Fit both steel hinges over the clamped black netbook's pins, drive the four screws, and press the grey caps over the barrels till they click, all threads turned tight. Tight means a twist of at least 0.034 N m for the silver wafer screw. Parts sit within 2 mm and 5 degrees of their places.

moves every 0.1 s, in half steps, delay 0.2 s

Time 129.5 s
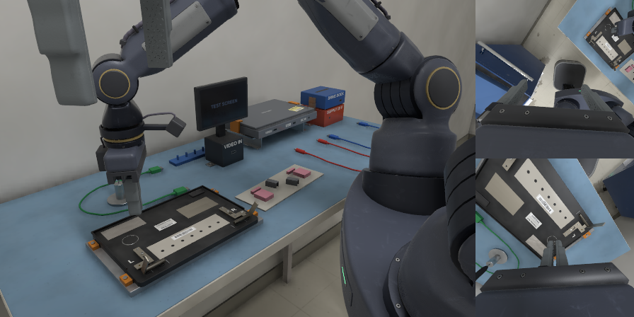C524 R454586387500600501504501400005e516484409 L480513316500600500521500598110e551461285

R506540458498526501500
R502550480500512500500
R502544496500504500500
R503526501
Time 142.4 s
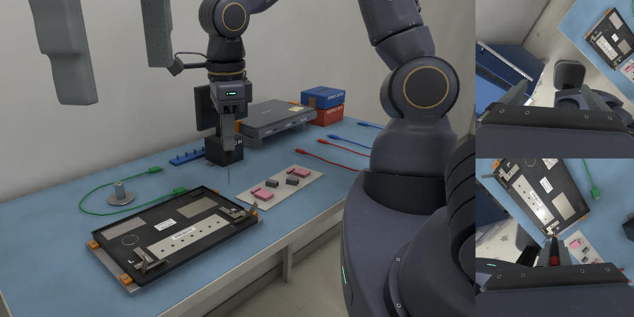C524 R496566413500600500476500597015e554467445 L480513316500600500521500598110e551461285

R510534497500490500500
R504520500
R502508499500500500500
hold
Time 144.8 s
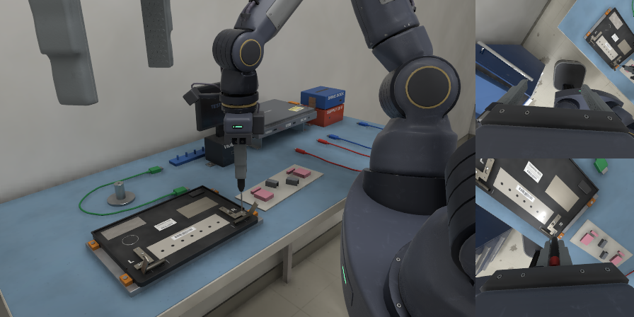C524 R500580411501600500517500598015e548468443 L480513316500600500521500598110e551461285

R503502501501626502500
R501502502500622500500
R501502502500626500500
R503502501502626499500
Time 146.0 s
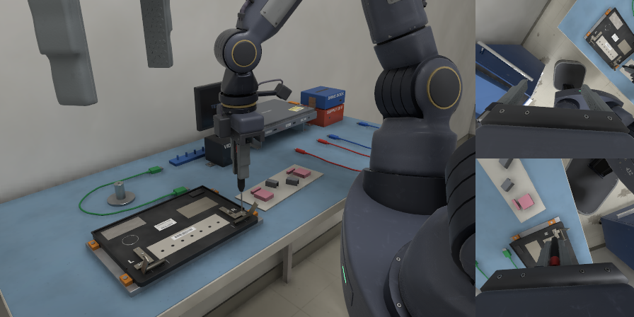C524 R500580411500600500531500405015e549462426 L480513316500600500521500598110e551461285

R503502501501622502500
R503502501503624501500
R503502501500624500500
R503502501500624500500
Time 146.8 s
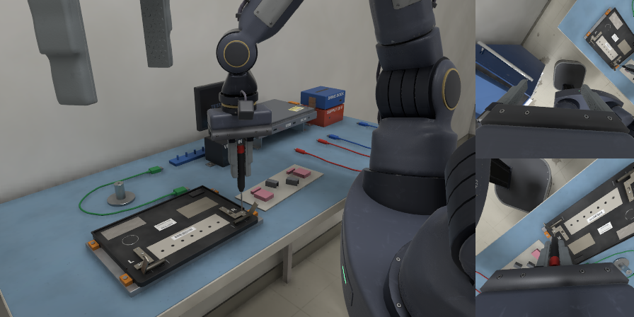C524 R500580411500600500401500489015e550461409 L480513316500600500521500598110e551461285

R503502501501624502500
R503502501501618502500
R503502501500610500500
R502502499502578499500
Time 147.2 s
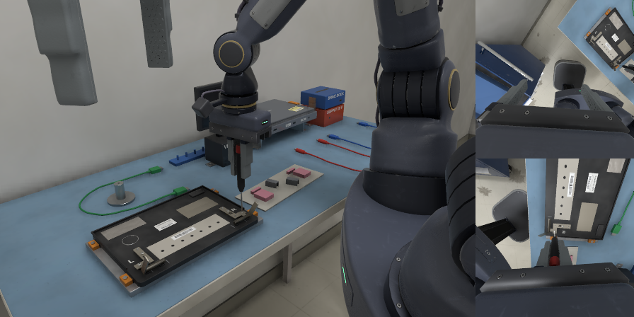C524 R500580411500600500429500570015e550463397 L480513316500600500521500598110e551461285

R502502499502546499500
R503502501500522500500
hold
hold
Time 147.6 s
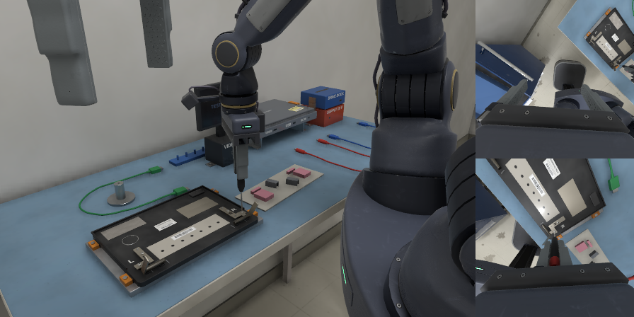C524 R500580411501600500480500598015e549465387 L480513316500600500521500598110e551461285

hold
R503498501
R502494499500496500500
R502494499500480500500
R503494501501458502500
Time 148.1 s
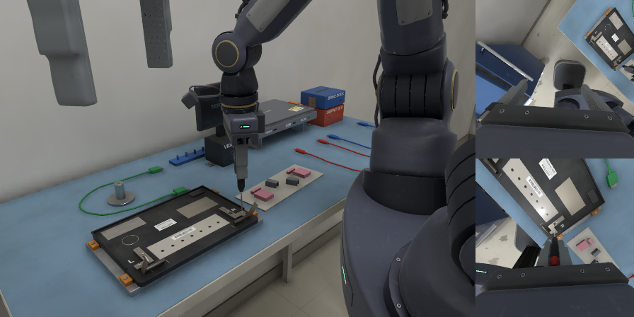C524 R500580411501600500483500599015e549465387 L480513316500600500521500598110e551461285

R503498501500424500500
R503498501500396500500
R501500502498384501500
R503500501498382501500
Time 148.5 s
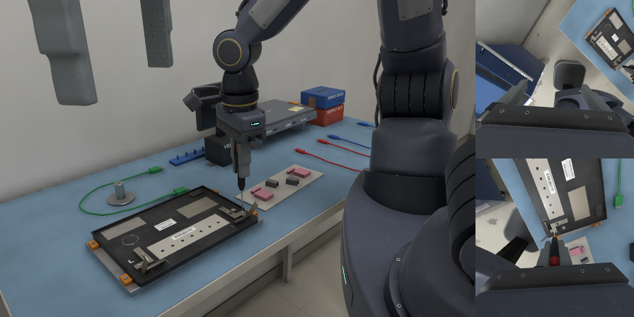C524 R500579411501600500445500584015e550464391 L480513316500600500521500598110e551461285

R501498502500378500500
R503498501500378500500
R503498501499378498500
R503500501499376498500
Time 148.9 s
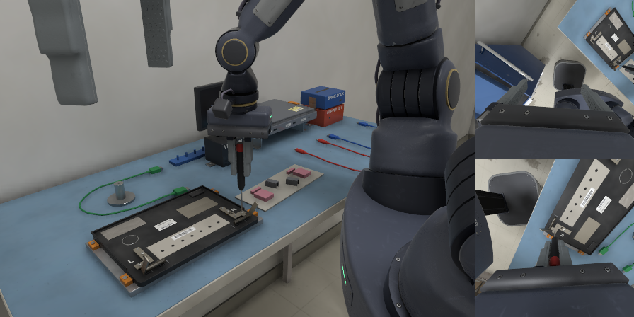C524 R500579411500600500401500513015e551461404 L480513316500600500521500598110e551461285

R501498502500378500500
R502498499498380501500
R502498499498378501500
R503500501500380500500
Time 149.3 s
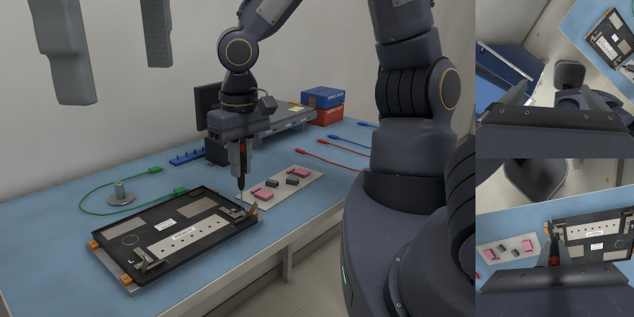C524 R500579411500600500428501431015e551461415 L480513316500600500521500598110e551461285

R503500501500378500500
R503498501500378500500
R503498501500380500500
R503500501500378500500
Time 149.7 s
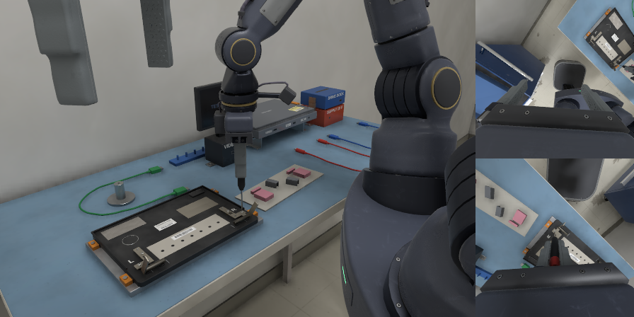C524 R500579411500600500507500400015e550462423 L480513316500600500521500598110e551461285

R502500499500380500500
R502498499500378500500
R503498501500378500500e499506522
R501498502500380500500
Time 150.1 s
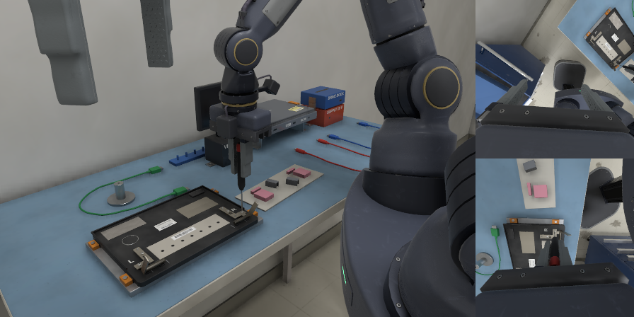C524 R500579411500600500582500443015e550463430 L480513316500600500521500598110e551461285

R502500499500380500500
R503500501500378500500
R503500501499380498500
R503498501499378498500
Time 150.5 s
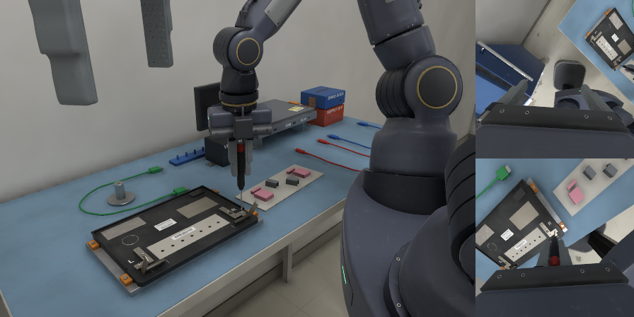C524 R500579411500600501596500527015e549465435 L480513316500600500521500598110e551461285

R502498499498380501500
R502498499498378501500
R501500502500378500500
R501500502500382500500
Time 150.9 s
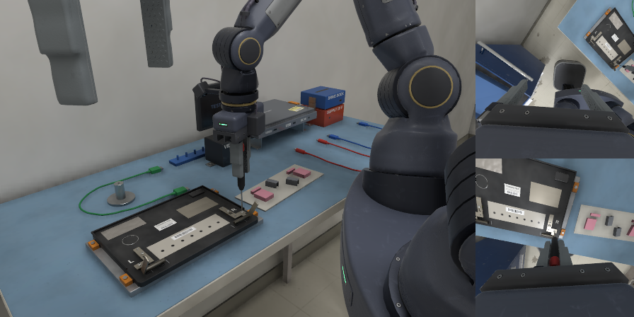C524 R500579411500600500540500591015e549467441 L480513316500600500521500598110e551461285

R502500499500410500500
R503500498498440501500
R502504499500468500500
R501506502500496500500
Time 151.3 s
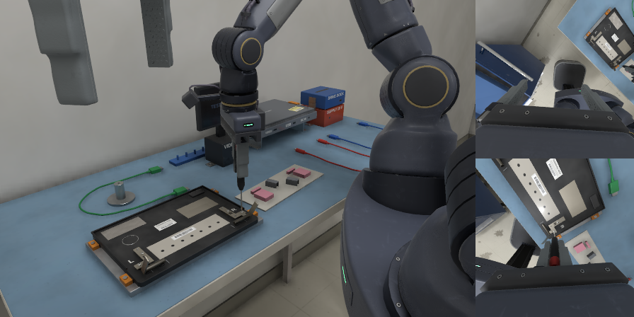C524 R500579411500600500468500595015e548469445 L480513316500600500521500598110e551461285

R502504499500530500500e498496488
R503502501500562500500
R503502501500592500500
R503502501500610500500
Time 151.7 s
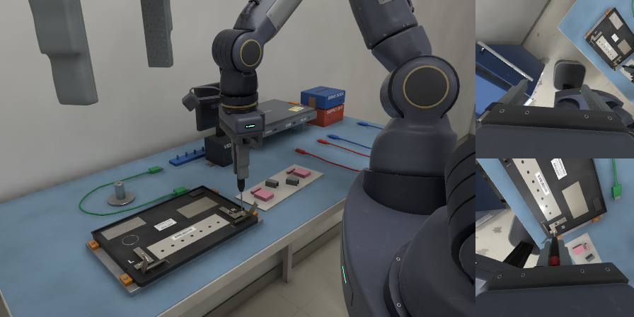C524 R500580411500600500473500596015e548469445 L480513316500600500521500598110e551461285

R503502501502622499500
R502502499502624499500
R503502501502624499500
R503502501501624502500
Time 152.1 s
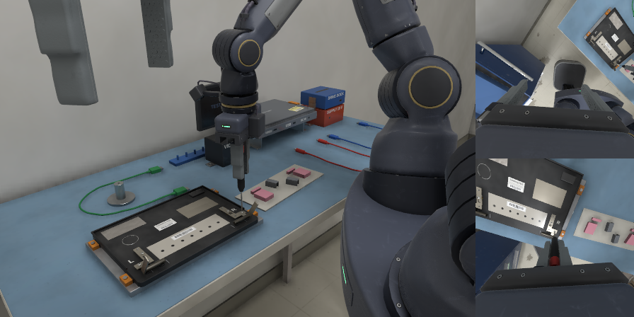C524 R500580411501600500550500587015e548467441 L480513316500600500521500598110e551461285

R503502501501624502500
R503502501500626500500
R501502502500626500500
R503502501502624499500e498490464
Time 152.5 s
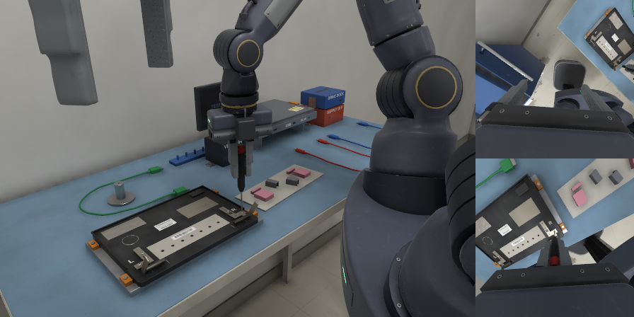C524 R500580411500600500599500517015e549465436 L480513316500600500521500598110e551461285

R503502501502626499500
R503502501503626501500
R503502501501626502500
R503502501500622500500
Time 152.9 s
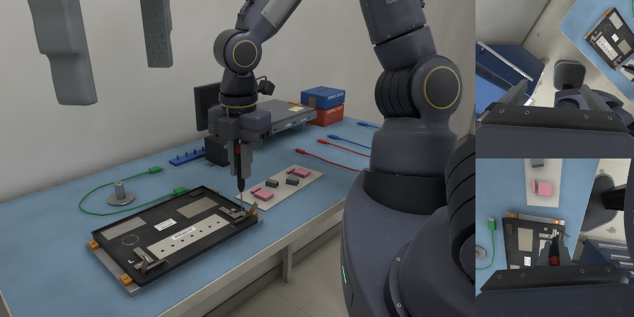C524 R500580411501600500575499434015e549463430 L480513316500600500521500598110e551461285

R503502501500624500500
R503502501502628499500
R503502501500628500500
R503502501500626500500e497496451
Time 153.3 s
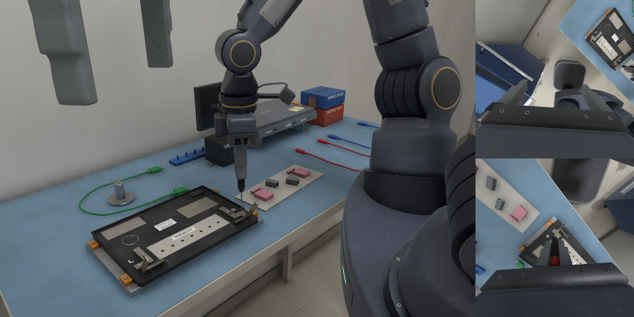C524 R500580411500600500498500400015e550462424 L480513316500600500521500598110e551461285

R503502501500624500500
R503502501502626499500
R503502501502624499500
R503504501501624502500
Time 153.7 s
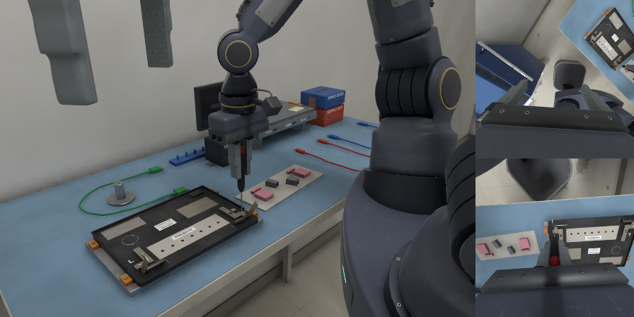C524 R500580411501600500420500440015e550461414 L480513316500600500521500598110e551461285

R503504501501626502500
R503504501502622499500
R502504499502624499500
R503504501502626499500
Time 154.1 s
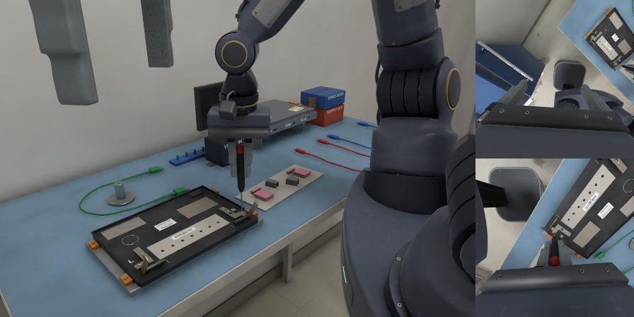C524 R500580411500600500403500522015e550461404 L480513316500600500521500598110e551461285

R503504501501618502500
R503504501501610502500
R503504501501580502500
R503502501500550500500
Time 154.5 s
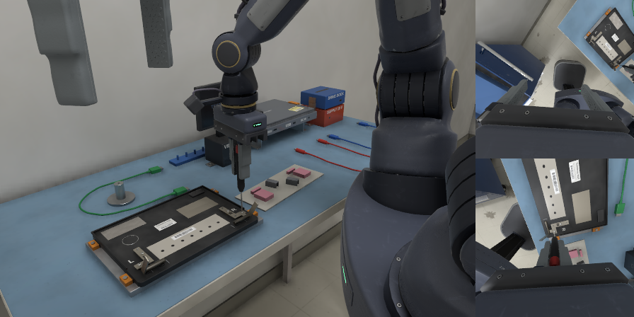C524 R500580411501600500453501588015e549464392 L480513316500600500521500598110e551461285

R503502501500522500500
hold
hold
R503498501
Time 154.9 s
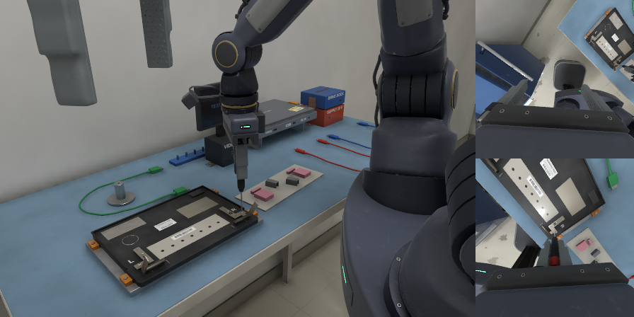C524 R500580411501600500483500598015e548466385 L480513316500600500521500598110e551461285

R503494501500500500500
R503494501500484500500
R501494502500460500500
R501498502500428500500
R500498500498400501500
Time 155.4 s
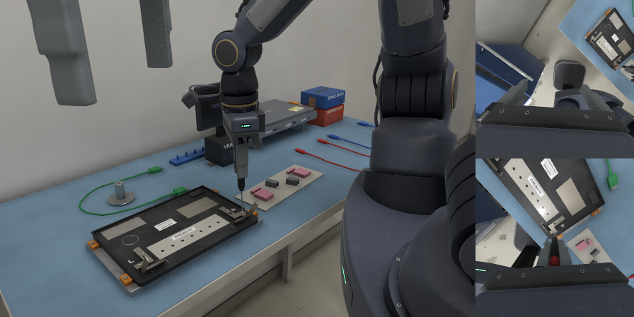C524 R500579411501600500478500598015e549466385 L480513316500600500521500598110e551461285

R503498501498384501500
R503498501498378501500
R503500501500378500500
R502500499500380500500
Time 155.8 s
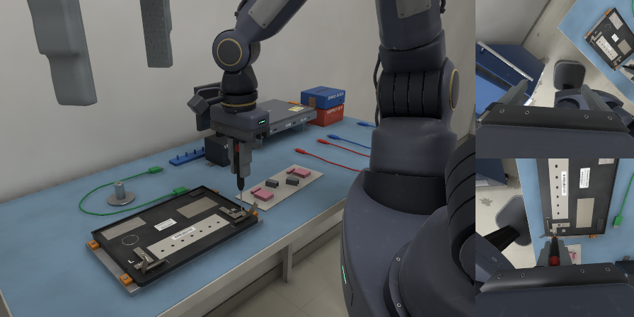C524 R500579411501600500423500564015e550462396 L480513316500600500521500598110e551461285

R502498499500378500500
R501498502498380501500
R501498502498380501500
R503500501500380500500
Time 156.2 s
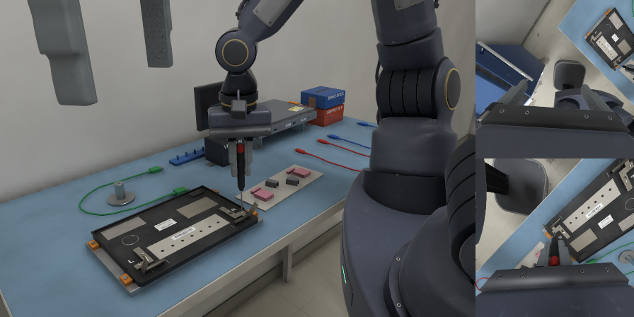C524 R500579411501600500402501480015e550461408 L480513316500600500521500598110e551461285

R503500501500380500500
R503498501500380500500
R503498501500378500500
R503498501500378500500
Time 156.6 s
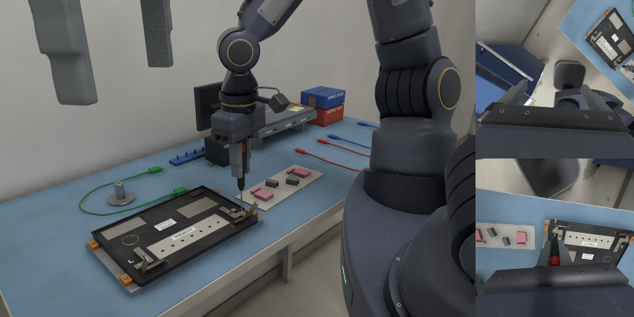C524 R500579411500600500452500412015e550461418 L480513316500600500521500598110e551461285

R502500499500378500500
R502500499500378500500
R503500501500378500500
R503498501500378500500
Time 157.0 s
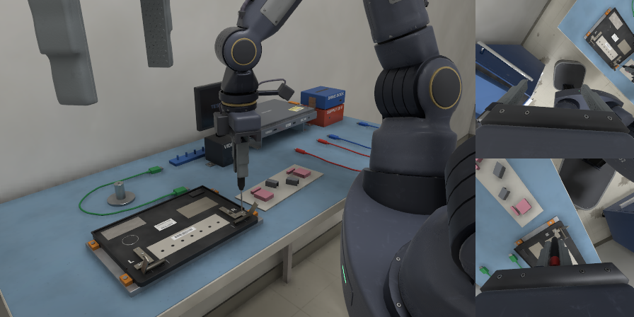C524 R500579411500600500537500407015e550462426 L480513316500600500521500598110e551461285

R503498501500380500500e499506522
R502498499500380500500
R502498499500378500500
R501498502500380500500
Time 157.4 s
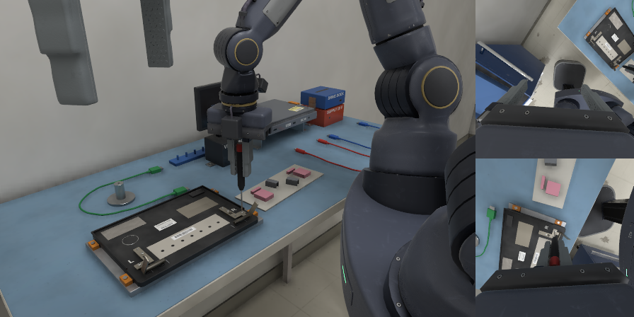C524 R500579411500600500595500470015e550464432 L480513316500600500521500598110e551461285

R503500501500380500500
R503500501499378498500
R502500499499376498500
R500498500498378501500
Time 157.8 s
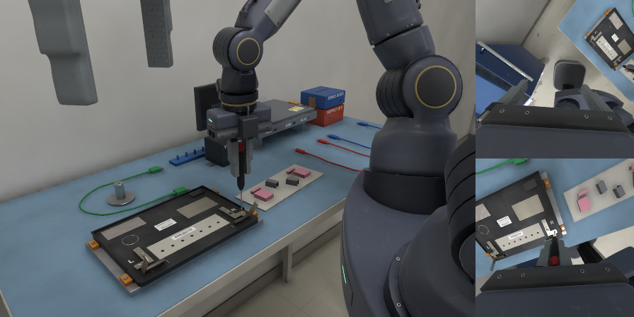C524 R500579411500600501584500553015e549465437 L480513316500600500521500598110e551461285

R503498501498380501500
R503498501498386501500
R502500499500412500500
R502502499500440500500e496506505
